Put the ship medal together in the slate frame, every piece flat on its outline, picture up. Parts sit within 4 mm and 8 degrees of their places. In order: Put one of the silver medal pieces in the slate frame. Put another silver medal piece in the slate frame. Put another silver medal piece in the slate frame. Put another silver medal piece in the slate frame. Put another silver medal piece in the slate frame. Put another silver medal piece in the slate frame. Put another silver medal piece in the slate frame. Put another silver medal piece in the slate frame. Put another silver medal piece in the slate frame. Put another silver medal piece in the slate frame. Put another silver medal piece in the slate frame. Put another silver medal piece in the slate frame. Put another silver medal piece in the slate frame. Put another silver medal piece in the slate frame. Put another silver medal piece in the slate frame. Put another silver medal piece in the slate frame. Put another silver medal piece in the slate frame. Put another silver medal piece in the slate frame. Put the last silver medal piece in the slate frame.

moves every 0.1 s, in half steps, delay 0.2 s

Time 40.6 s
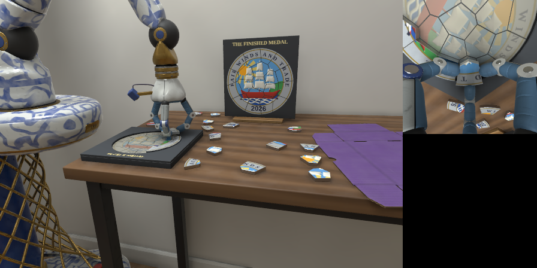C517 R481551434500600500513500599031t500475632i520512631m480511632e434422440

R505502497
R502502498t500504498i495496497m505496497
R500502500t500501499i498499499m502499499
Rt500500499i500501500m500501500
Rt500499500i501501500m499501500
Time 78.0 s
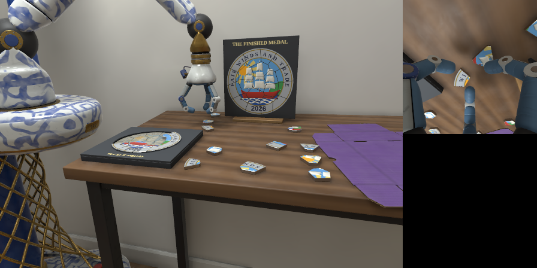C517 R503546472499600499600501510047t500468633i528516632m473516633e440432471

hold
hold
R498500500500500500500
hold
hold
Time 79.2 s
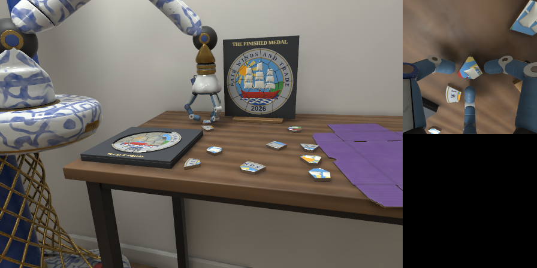C517 R506555475500600500600500494047t500468633i528516632m473516633e444440476

Ri500501501m499501500
Rt500504500i496498501m504498500
hold
hold
Rt500505501i496498501m504498501
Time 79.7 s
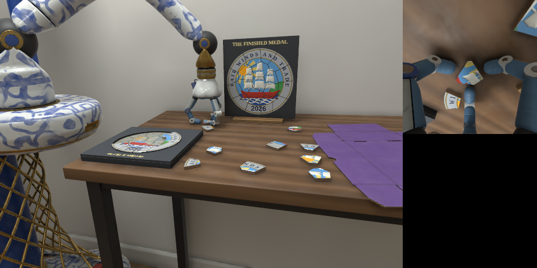C517 R506557475500600500600500494046t500469632i527515632m473515632e445442476

Rt500505501
Ri496498501m504498501
Rt500503501i496498501m504498501
Rt500502500m504498500
Rt500503500i496498500m504498500
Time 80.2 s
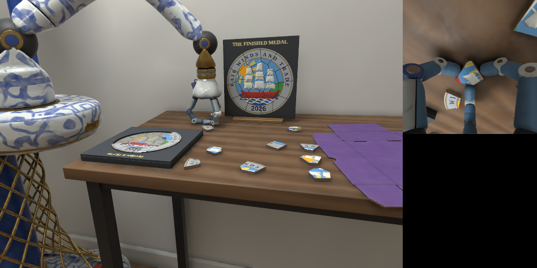C517 R506557475500600500600500494033t500476632i522512632m479512632e445442476

Rt500499500i499500500m501499500
Rt500501499i496498498m504498498
Rt500504497i492496496m507496496
Rt500505497i491495495m508495495
Ri492496496
hold
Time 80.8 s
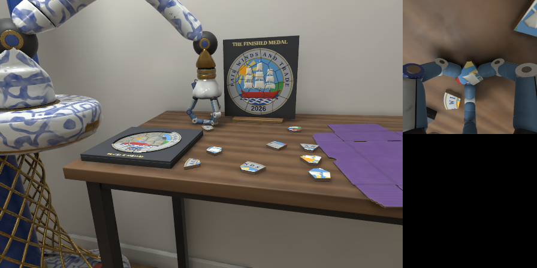C517 R506558475500600500600500494027t500478631i519510631m482510631e445442476

hold
R500492500
R498476500
R495452495500492500500
R485438483500482500500
R455450454500476500500
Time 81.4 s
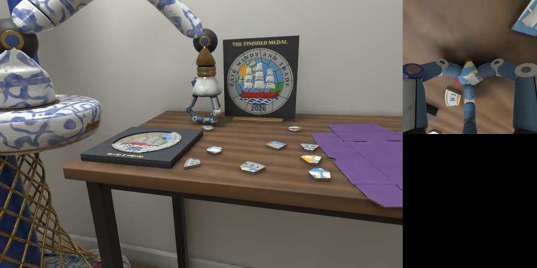C517 R506555475500600500600500494027t500478631i519510631m482510631e444441476

R427472427500478500500
R412488412500486502500
R408496407
R408500407e465460457
R408500407
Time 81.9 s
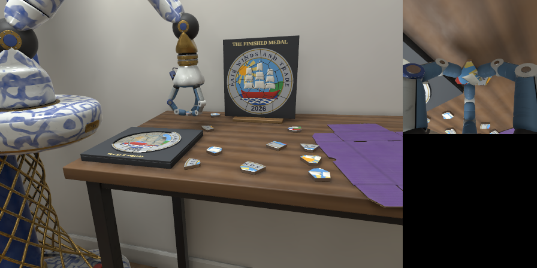C517 R491546459500600500599500510027t500478631i519510631m482510631e435426466

R408498409
R408498409
R412500412
R419506419
R443518443
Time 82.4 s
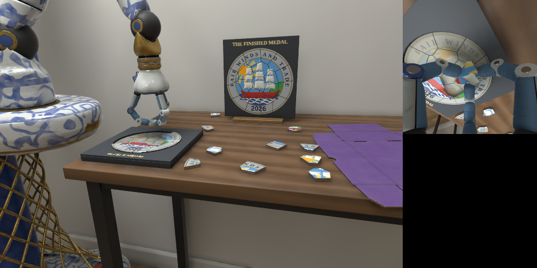C517 R467546435501600500599499511027t500478631i519510631m482510631e426417453

R471530471
R491524490
hold
R498500500500500500500
Ri493495496m508497496
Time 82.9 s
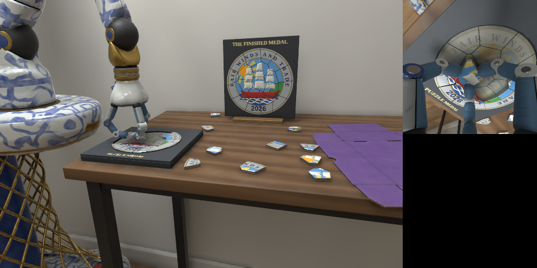C517 R457551425500600500599500510027t500478631i519510631m482510631e425416444

hold
hold
R500502500
R502506500
R502508500
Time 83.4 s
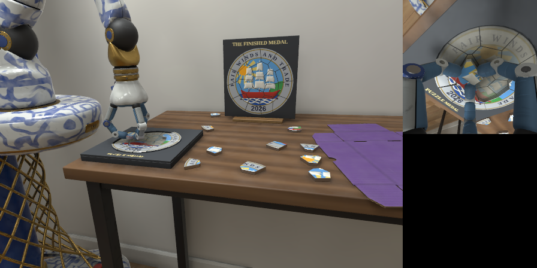C517 R457551425500600500599500510026t500478631i519510631m483510631e426416444

R500506500t500503499i494497497m505497498
Rt500501499i498499499m502499499
Rt500499500i501500500m499500500
Ri501501500m499501500
Rt500498500i501501500m499501500
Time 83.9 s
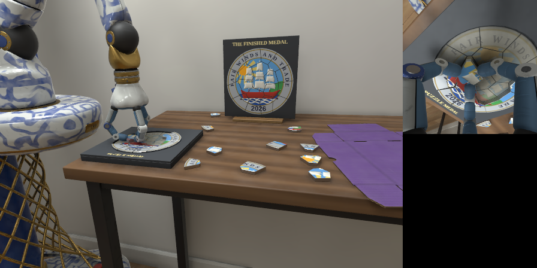C517 R457552425500600500599500510028t500477632i520510632m482510632e427417444

Rt500497500i502501500m498502500
Rt500492501i507505501m492505501
hold
Rm493503501
hold
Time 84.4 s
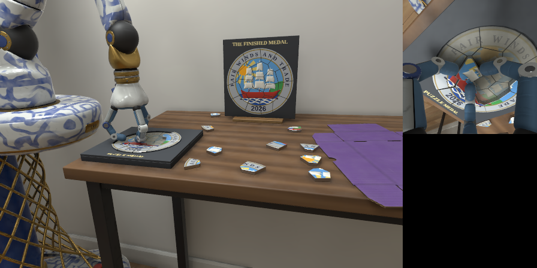C517 R457552425500600500599500510039t500471632i524513632m477514632e427417444

Ri501501500m497501500
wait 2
R502484502t500505500i495498500m505497500
R505470507500498500500t500510500m509495500
R519470532498490498500i496498500m504498500
R539478557496478497500i496497500m504498500
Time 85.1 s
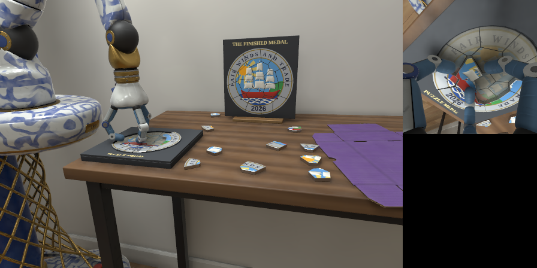C517 R458551425500600500599500510046t500469633i527515633m473516632e426416444

R554488584493460495500t500499500i498499500m501500500
R562496600490442488500t500500499i497498499m504498499
R565500607491428484500t500500499i498499500m502499500
R565500605491422482500i498498499m502499499
R565500605493420481500t500503498i494497497m505497497
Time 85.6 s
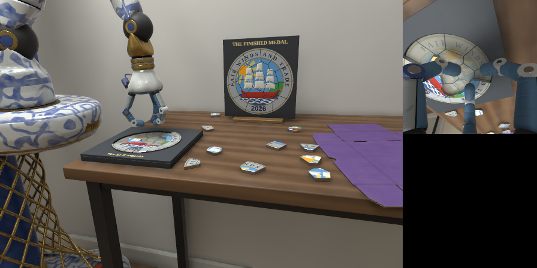C517 R468546442505600495593497537032t500477632i521512633m479512632e423415455

R565500605497422479500t500500501i499499500m501499500
R565502605501430482500t500502500i497498499m504498499
R568502603503440484500t500499502i502501502m498501502e526520517
R570502601502460488500
R574500600501480492500
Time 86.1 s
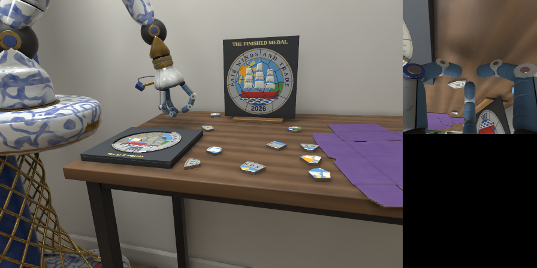C517 R485546469524597500547488587025t500478632i517510631m483510631e426418463

R579500597
R586500592502498498500
R596500577
R599504560
R577520538
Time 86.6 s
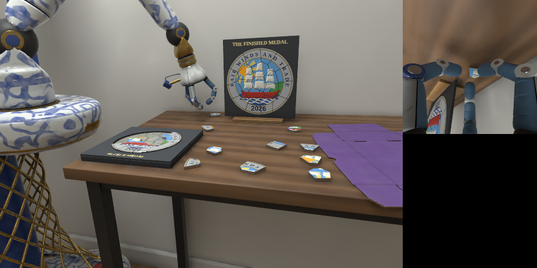C517 R505546496528596506528486595027t500478633i519511633m481511632e434428474

R547532520
R521524506
R508510499
hold
hold
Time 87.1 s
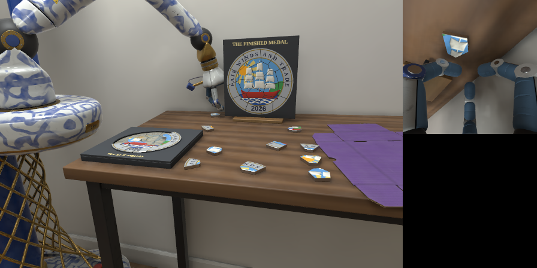C517 R521551505528596506528486595027t500478633i519511633m481511632e443442479

hold
hold
R500498498
hold
R500498498
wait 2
R498506510
R499516518
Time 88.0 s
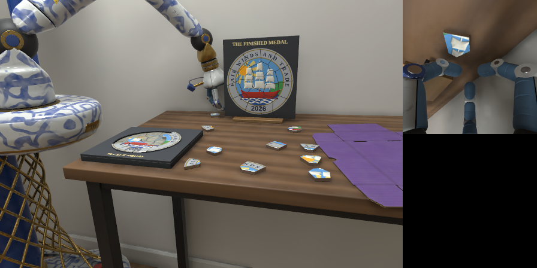C517 R522551505529596506529485595027t500478633i519511633m481511632e443442479

R500522514
R497522504
R491516494
R486508487
R479508482
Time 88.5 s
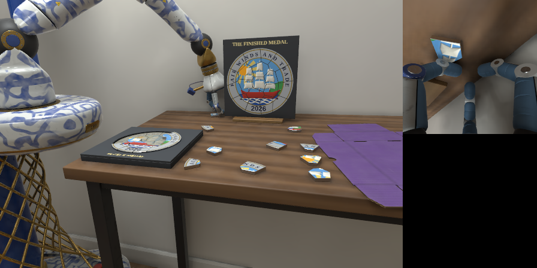C517 R522555507529596506529485595027t500479632i519511633m481511632e444444481

R471508479
R457506476t500496502
R447506477t500495502
R443506480t500495503
R444506484t500495503
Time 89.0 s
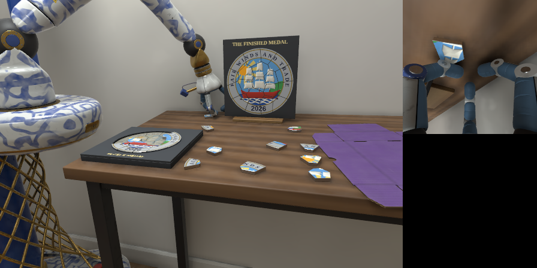C517 R514555503529596506528485595026t500481631i519511633m481511632e442440479

R469504493t500495503
R494504499t500495503
R506506501
hold
Rt500497502
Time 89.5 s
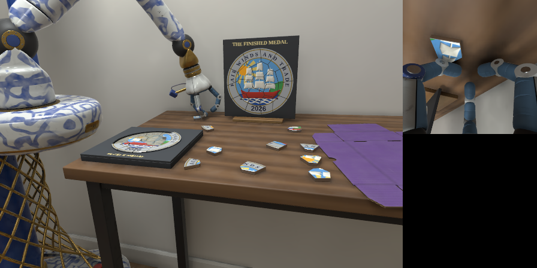C517 R507555501529596506528486595028t500477633i519511633m481511632e438435478

R500500500t500499501
R500496500t500497500i503502500m497502500
R500484500t500490501i508504500m492504500
R498468500500506500500t500491499i508505500m491505500
R494460501499526504500t500496498
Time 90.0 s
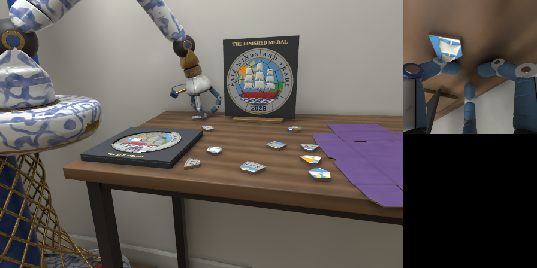C517 R507555501529596506528485595033t500473634i520512633m480512632e438435478

R487460502498552510500i503502500
R477470502499574516500m499501500
R467482500503588519500t500501500
R465492492507596519500e484512536
R469496480509598518500
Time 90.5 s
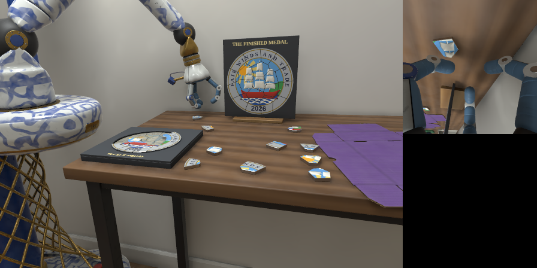C517 R503547500521598496565489575048t500467632i527516633m472516633e432432484

R481504468511596516500
R495510461514590513500
R500524465513568508500
R499534480507542505500
R499526492504520503500
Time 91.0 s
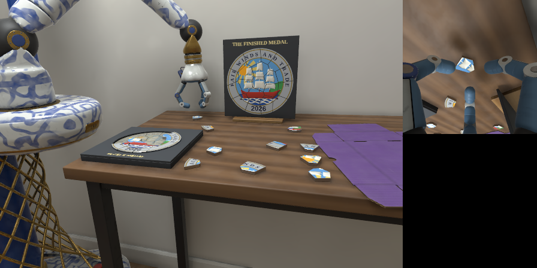C517 R497547494502600498600498501048t500468633i527516633m472516633e432435487

hold
hold
hold
R500500500500500500500
hold
R498508500
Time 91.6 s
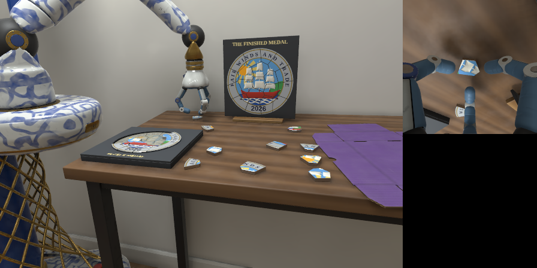C517 R497552492500600500599500487048t500468633i527516633m472516633e435437486

R498522500
R498530498
R498528498
R498518498
hold
hold
